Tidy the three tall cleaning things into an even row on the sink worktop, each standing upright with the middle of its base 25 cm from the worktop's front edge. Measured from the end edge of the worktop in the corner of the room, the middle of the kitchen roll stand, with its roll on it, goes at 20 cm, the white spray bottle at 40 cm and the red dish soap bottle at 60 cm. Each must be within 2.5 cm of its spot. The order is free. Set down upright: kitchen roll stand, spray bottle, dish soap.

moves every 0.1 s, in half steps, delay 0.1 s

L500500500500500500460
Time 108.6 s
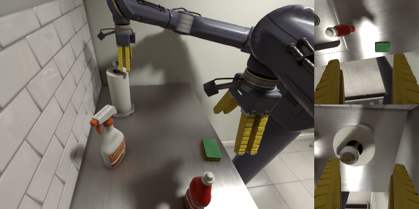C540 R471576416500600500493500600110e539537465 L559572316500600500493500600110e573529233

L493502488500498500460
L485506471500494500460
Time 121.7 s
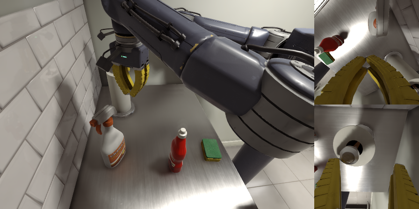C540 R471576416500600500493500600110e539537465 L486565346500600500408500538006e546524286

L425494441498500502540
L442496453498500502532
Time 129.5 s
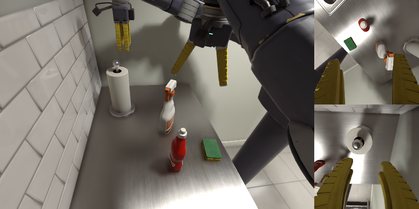C540 R471554416500600499493501600064e540521460 L538549345499600501407499537110e554519265

L504498492
hold
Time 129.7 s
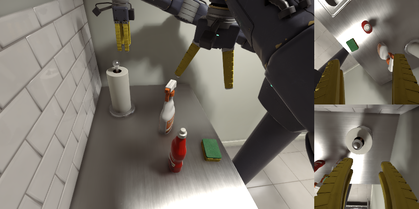C540 R471554416500600499493501600064e540521460 L540548342499600500407499537110e555519262

hold
hold
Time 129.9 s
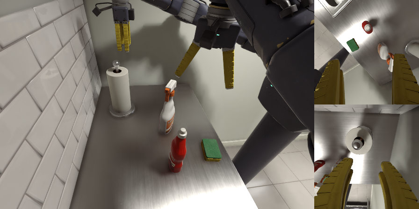C540 R471554416500600499493501600064e540521460 L540548342500600500407500537110e555519262

R500502498502498500500
R500504496502494500500
R498506490504488498500
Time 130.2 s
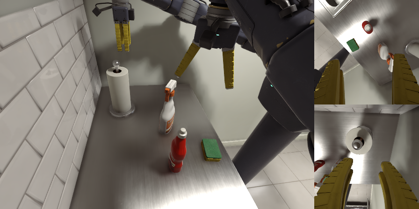C540 R471554416500600500492500600064e540521460 L540548342500600500407500537110e555519262

R497508486506482496500e495496476
R497510482508476496500e495490470
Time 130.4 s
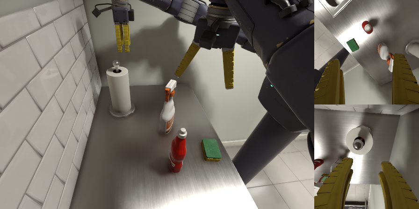C540 R471555415501600501488499599064e540522458 L540548342500600500407500537110e555519262

R497512478510472496500e494488466
R495514476510466496500e494488460
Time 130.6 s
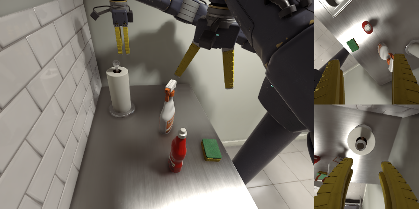C540 R470556413502600504480497598064e539521455 L540548342500600500407500537110e555519262

R493514474512460493500e494488454
R495512474514456493500e494486448
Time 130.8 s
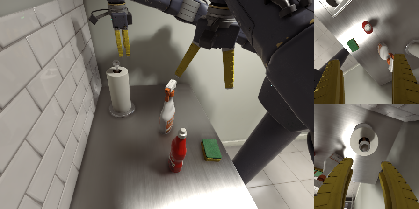C540 R470557410503600508468494595064e538519451 L540548342500600500407500537110e555519262

R495512472516454491500e495484442
R493510474516452491500e497484438
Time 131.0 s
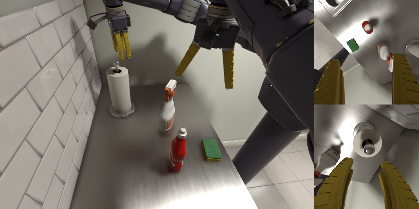C540 R469559407504599513453490588064e538518445 L540548342500600500407500537110e555519262

R491504474516450489500e499484436
R493498474516450489500e501482436
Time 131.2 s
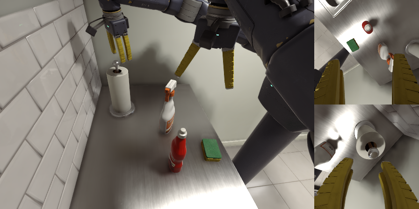C540 R468560405505598520438487577064e537516439 L540548342500600500407500537110e555519262

R493496474518450489500e503482436
R491492478518450489500e505484436
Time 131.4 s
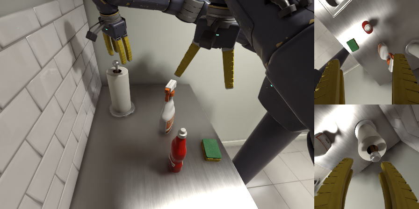C540 R468560402505596526424486563064e537515432 L540548342500600500407500537110e555519262

R491486480517452487500e507484436
R493480480517454487500e509486438
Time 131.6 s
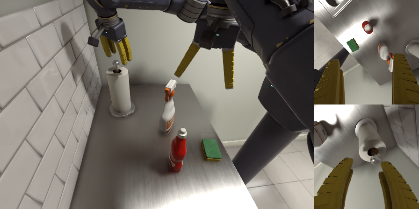C540 R467559399503594533413486547064e538513425 L540548342500600500407500537110e555519262

R493478480518456489500e509486442
R493474480518458489500e512488445
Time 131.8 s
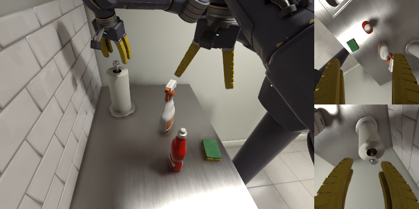C540 R466557397502592540406488531064e539511418 L540548342500600500407500537110e555519262

R493474482516462489500e512490449
R493474484516468491500e512490453
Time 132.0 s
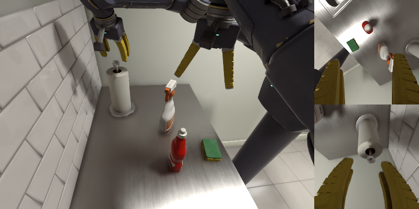C540 R465554395499589545402491515064e540510412 L540548342500600500407500537110e555519262

R495474486514472491500e512492461
R497476486512476491500e511494467
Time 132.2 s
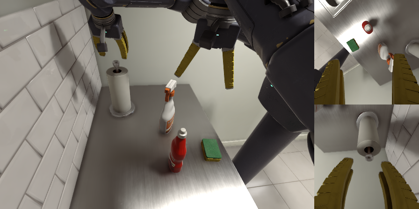C540 R464552394496587550400494503064e541509407 L540548342500600500407500537110e555519262

R497480488510480494500e509494474
R498484492508486496500e507496482
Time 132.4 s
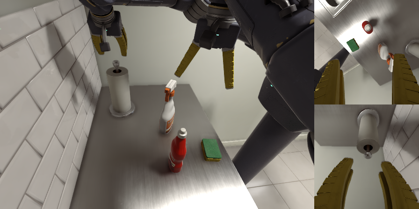C540 R464549392494585553400497493064e542509403 L540548342500600500407500537110e555519262

R498490494504490498500e503498488
R498494498
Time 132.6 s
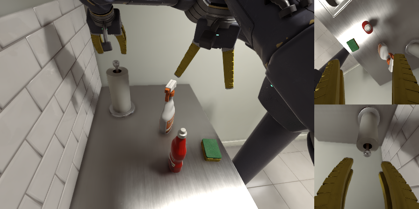C540 R464547391492583555401499487064e543508401 L540548342500600500407500537110e555519262

hold
hold
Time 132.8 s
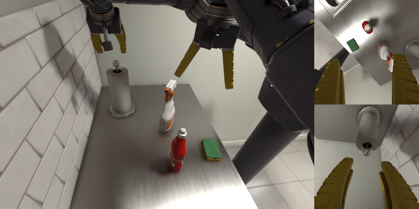C540 R464547391491583555401500485064e543508401 L540548342500600500407500537110e555519262

R500500500502500500500
hold
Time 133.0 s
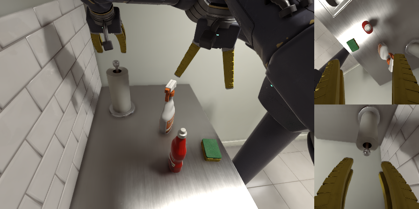C540 R464546391491583555401500485064e543508401 L540548342500600500407500537110e555519262

R500512504
R499532518502498500500e490502540
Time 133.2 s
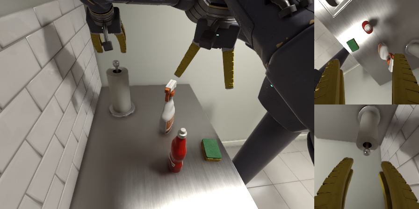C540 R464546391491582556401500485064e543508400 L540548342500600500407500537110e555519262

R496554534504496500500e479512569
R492574548506494502500e478520583
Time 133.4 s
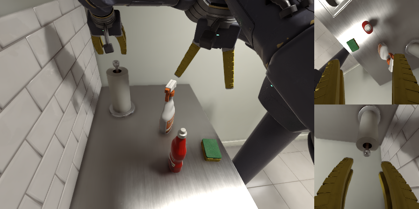C540 R464549392491582557401500484064e542508404 L540548342500600500407500537110e555519262

R492582552506494502500
R492576552
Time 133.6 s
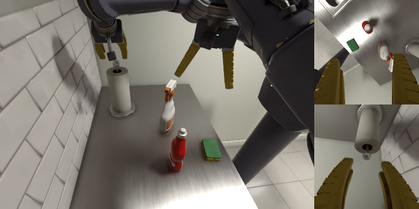C540 R463557397489581558402500482064e540510412 L540548342500600500407500537110e555519262

R492562544500498500500
R493544532
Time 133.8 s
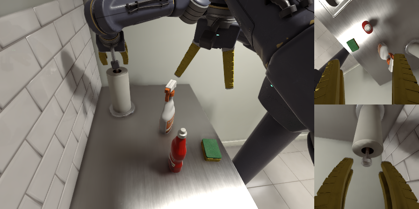C540 R462565403488579560402500481064e538513419 L540548342500600500407500537110e555519262

R497528518
R498512508
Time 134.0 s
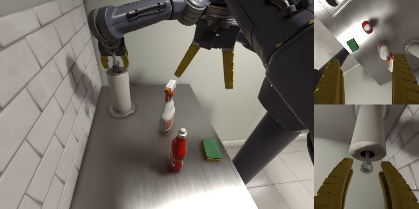C540 R461570407488580559402500480064e537515423 L540548342500600500407500537110e555519262

hold
hold
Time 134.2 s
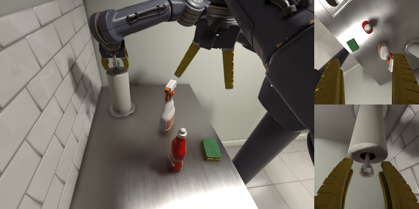C540 R461572408488580559402500480064e537516424 L540548342500600500407500537110e555519262

R500498500500500500460
R500498500500500500460
R500500500500500500460
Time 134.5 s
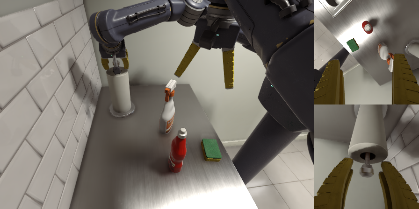C540 R461572408488580559402500480064e537516424 L540548342500600500407500537110e555519262

R500500500
R500500500500500500460
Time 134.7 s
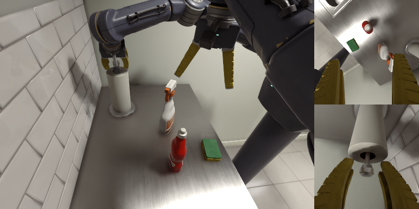C540 R461572408488580559402500480058e537516424 L540548342500600500407500537110e555519262

R500500500500500500460
R500500500500500500467
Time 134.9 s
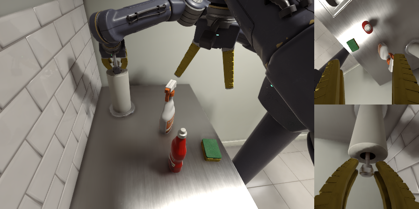C540 R461572408488580559402500480033e537516424 L540548342500600500407500537110e555519262

hold
hold
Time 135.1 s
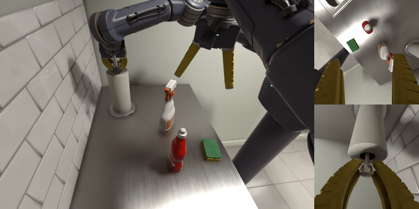C540 R461572408488580559402500480024e537516424 L540548342500600500407500537110e555519262

hold
hold
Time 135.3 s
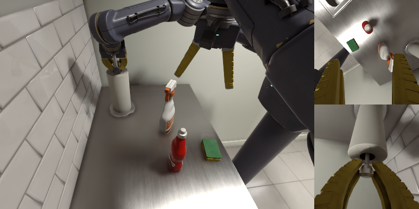C540 R461572408488580559402500480022e537516424 L540548342500600500407500537110e555519262

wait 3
R500494500
hold
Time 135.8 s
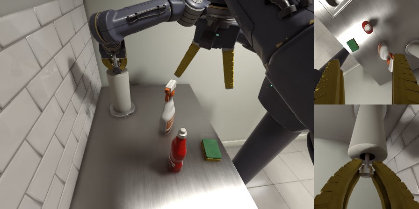C540 R461572408488580559402500480022e537516425 L540548342500600500407500537110e555519262

hold
R502478500
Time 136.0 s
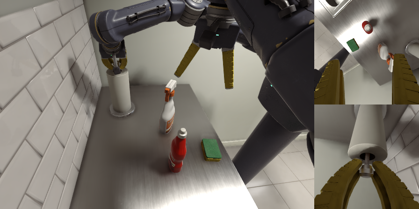C540 R461572408488580559402500480022e537516425 L540548342500600500407500537110e555519262

R506462502
R520448505 L502500500
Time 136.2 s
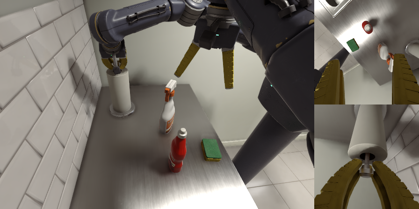C540 R461571408488580559402500480022e537516425 L540548342500600500407500537110e555519262

R541444510
R565458519
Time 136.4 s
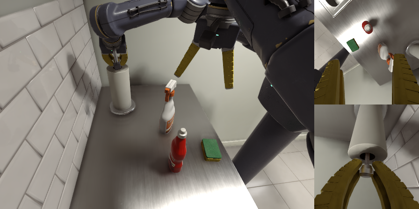C540 R463567408488580559402499480022e538512426 L540548342500600500407500537110e555519262

R585476526
R595490530
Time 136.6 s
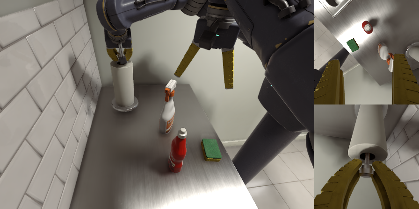C540 R469562410487579559402499480022e541505433 L540548342500600500407500537110e555519262

R599492530
R599494530
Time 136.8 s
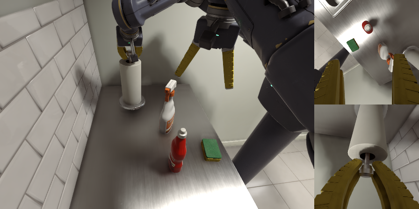C540 R479562414486579559402499479022e544499441 L540548342500600500407500537110e555519262

R599494530
R595496530
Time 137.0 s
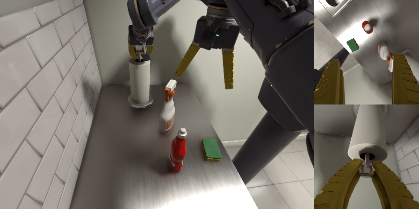C540 R489561417486579559402499479022e549493448 L540548342500600500407500537110e555519262

R591498528
R579502524
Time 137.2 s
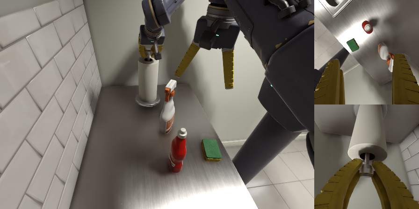C540 R499561420486580559402499479022e553489454 L540548342500600500407500537110e555519262

R567504519
R547510512
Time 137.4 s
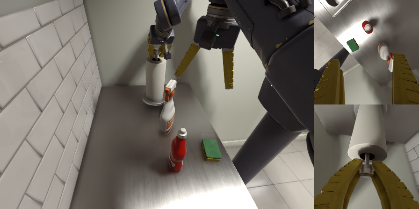C540 R508562423487580559402499479022e557486459 L540548342500600500407500537110e555519262

R528514505
R512508501
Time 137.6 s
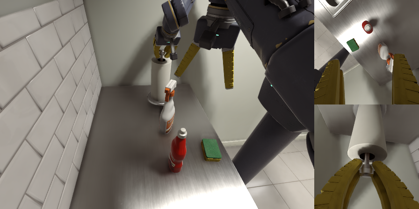C540 R513563425487580559402499480022e558484461 L540548342500600500407500537110e555519262

hold
hold
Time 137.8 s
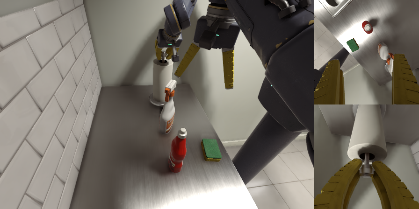C540 R515565425488580559402500480022e558485461 L540548342500600500407500537110e555519262

hold
hold
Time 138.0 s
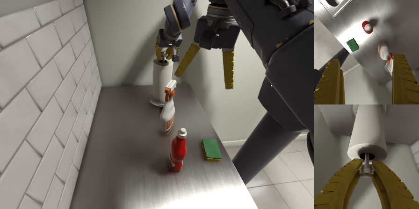C540 R515565426487580559402499480022e558485462 L540548342500600500407500537110e555519262

hold
R502496498
hold
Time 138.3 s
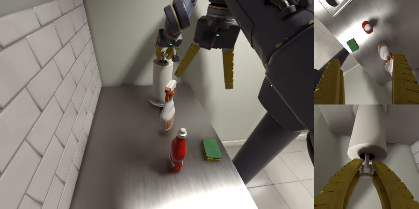C540 R515565426488580559402499480022e558485461 L540548342500600500407500537110e555519262

R500496498
R500496498500500498500
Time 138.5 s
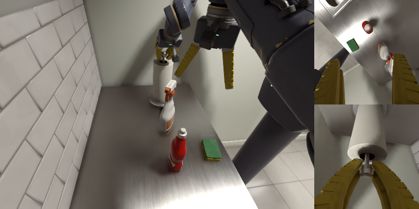C540 R515565425488580559402499480022e558485461 L540548342500600500407500537110e555519262

hold
hold
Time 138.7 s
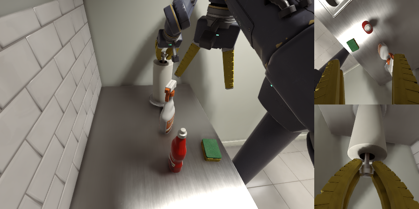C540 R515566425488580559402500480022e558485461 L540548342500600500407500537110e555519262

hold
R502506498
